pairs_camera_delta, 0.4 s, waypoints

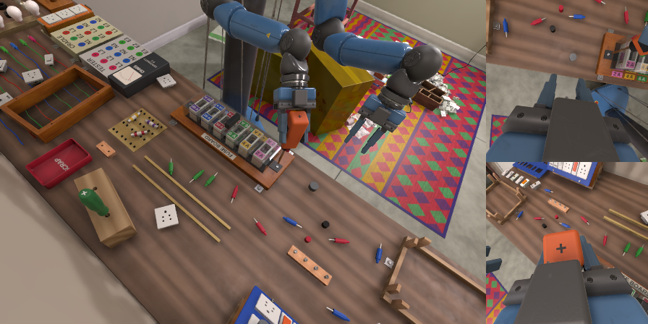R 129 -61 625, 1 99 15, -99 4 -16, 46. L 310 -51 664, -36 74 56, -78 -58 26, 40. Base. Camera 1529, 11 -52 -85

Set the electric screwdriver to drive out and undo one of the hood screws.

R: position x=+0 y=+7 z=+10 rotation rx=+0.4 ry=+0.0 rz=+0.1 grip=-10 | L: position x=+0 y=-1 z=+0 rotation rx=+0.0 ry=+0.0 rz=+0.1 | base forward=+0 left=+0 turn_left=+0.0
